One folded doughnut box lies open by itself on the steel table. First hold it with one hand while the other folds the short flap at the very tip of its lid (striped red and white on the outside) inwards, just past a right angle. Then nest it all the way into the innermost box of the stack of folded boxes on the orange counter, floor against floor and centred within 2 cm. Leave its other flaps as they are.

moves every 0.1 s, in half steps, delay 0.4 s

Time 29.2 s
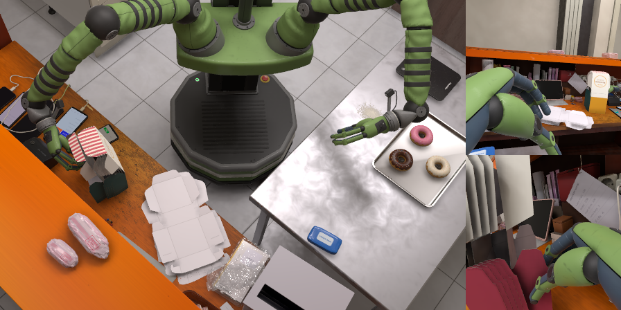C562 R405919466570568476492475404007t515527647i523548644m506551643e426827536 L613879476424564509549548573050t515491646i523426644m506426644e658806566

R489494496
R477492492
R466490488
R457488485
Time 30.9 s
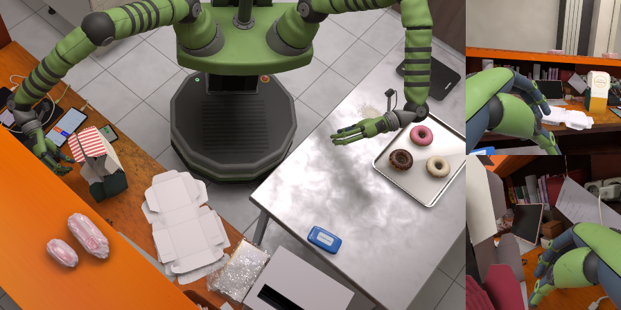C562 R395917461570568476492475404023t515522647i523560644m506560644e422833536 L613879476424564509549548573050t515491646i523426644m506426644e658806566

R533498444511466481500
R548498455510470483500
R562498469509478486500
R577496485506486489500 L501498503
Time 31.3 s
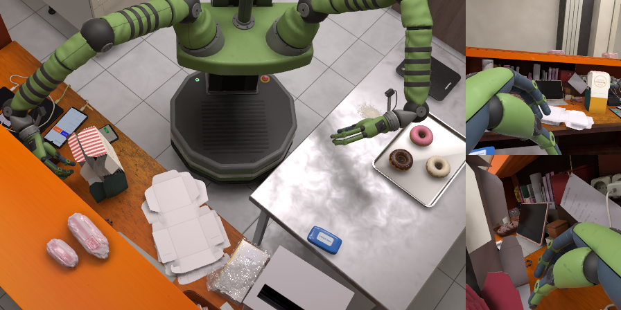C562 R396916457575564484499478403023t515522647i523560644m506560644e421840533 L613879476424564509549548573050t515491646i523426644m506426644e658806566

R586496497505492493500
R580498507
R570498512
R557500518
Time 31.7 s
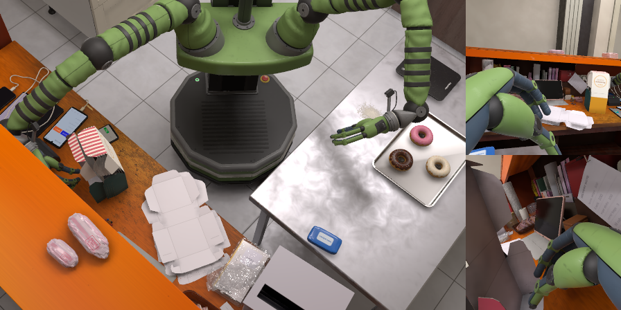C562 R403916450582557502514483402023t515522647i523560644m506560644e420855528 L613879476424564509549548573050t515491646i523426644m506426644e658806566

R550500522
R543500522
R543500522
R539500522
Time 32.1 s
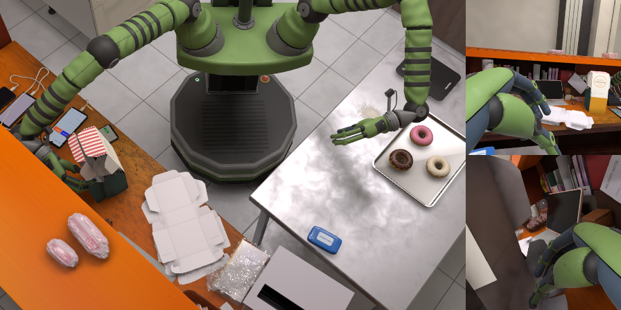C562 R416916451584555506517485403023t515522647i523560644m506560644e426848526 L613879476424564509549548573050t515491646i523426644m506426644e658806566

R539500522
R532498518
R523498513
R514498507
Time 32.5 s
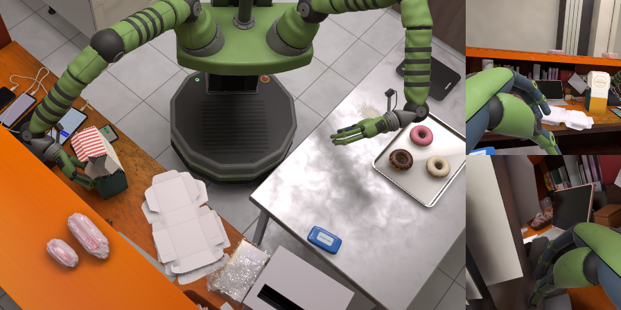C562 R423916454584555506517485403023t515522647i523560644m506560644e430840526 L613879476424564509549548573050t515491646i523426644m506426644e658806566

hold
hold
hold
R492498499
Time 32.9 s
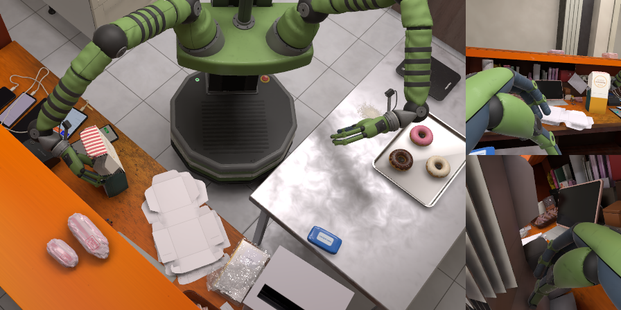C562 R428916456584555506517485403023t515522647i523560644m506560644e432836526 L613879476424564509549548573050t515491646i523426644m506426644e658806566

R481498493
R461496484
R443494475
R424490475500498500500
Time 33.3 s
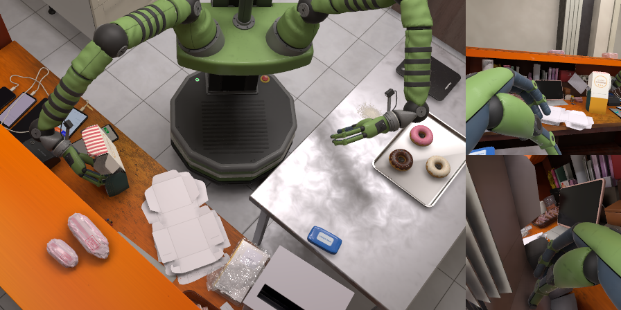C562 R429916457584555506517485403023t515522647i523560644m506560644e432835527 L613879476424564509549548573050t515491646i523426644m506426644e658806566

R413488482t500497500i500503500m500503500
R407482505t500491500i500509500m500509500
R406476532t500490499i500510500m500510500
R408468563
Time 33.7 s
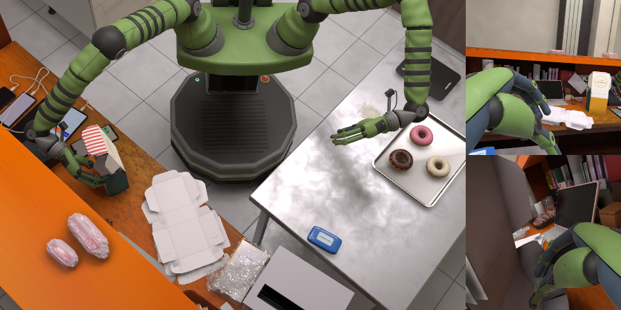C562 R424916454583555506517485403023t515522647i523560644m506560644e430839526 L613879476424564509549548573050t515491646i523426644m506426644e658806566

R412466585
R418464592t500498500
R428468589
R443474571
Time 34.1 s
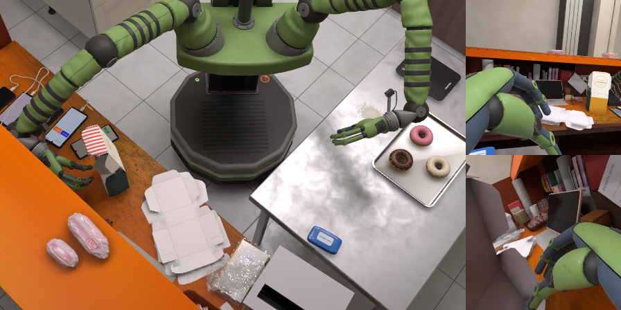C562 R410914453583555507518485403038t515515647i523568644m506568644e423849527 L613879476424564509549548573050t515491646i523426644m506426644e658806566

R460480552502500501500
R478488532
hold
hold
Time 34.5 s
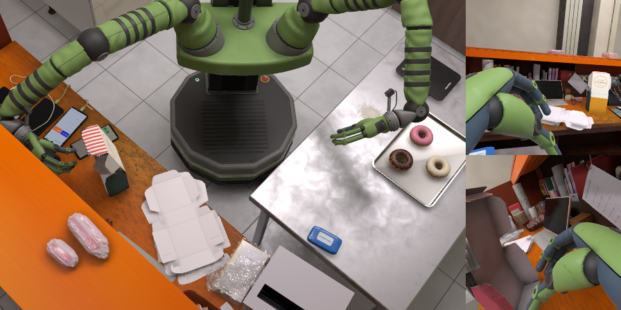C562 R396909466583555506518485403044t515512646i523571644m506571644e416848534 L613879476424564509549548573050t515491646i523426644m506426644e658806566

hold
hold
hold
hold
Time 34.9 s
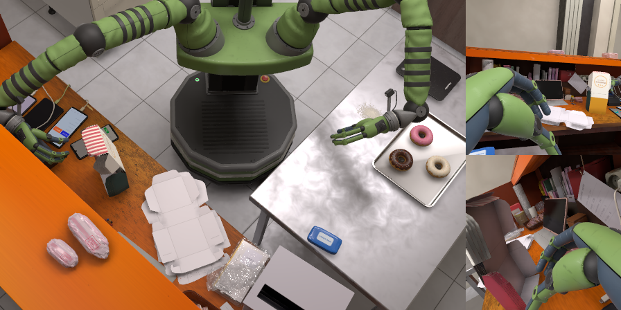C562 R391907472583555507517486403044t515511646i523571644m506571644e414848537 L613879476424564509549548573050t515491646i523426644m506426644e658806566

hold
hold
hold
hold
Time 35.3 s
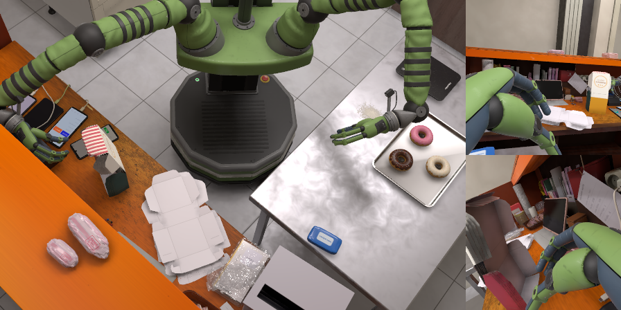C562 R391907473583555507518486403044t515511646i523571644m506571644e413848537 L613879476424564509549548573050t515491646i523426644m506426644e658806566

hold
hold
hold
hold
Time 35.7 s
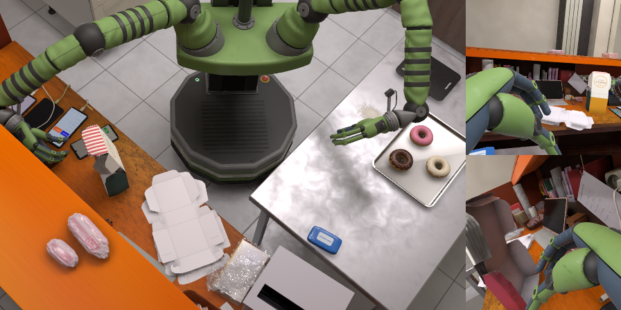C562 R391907473583555507518486403044t515511646i523571644m506571644e413848537 L613879476424564509549548573050t515491646i523426644m506426644e658806566

hold
hold
hold
hold
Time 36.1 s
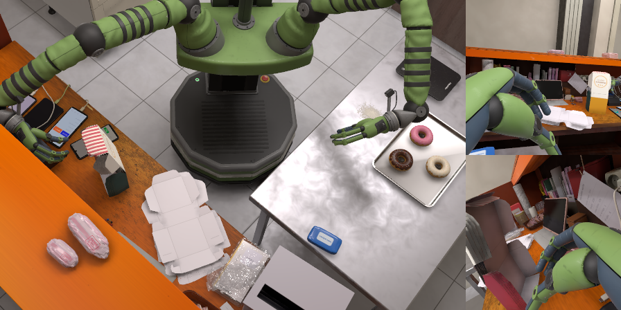C562 R391907473583555507518486403044t515511646i523571644m506571644e413848537 L613879476424564509549548573050t515491646i523426644m506426644e658806566

done
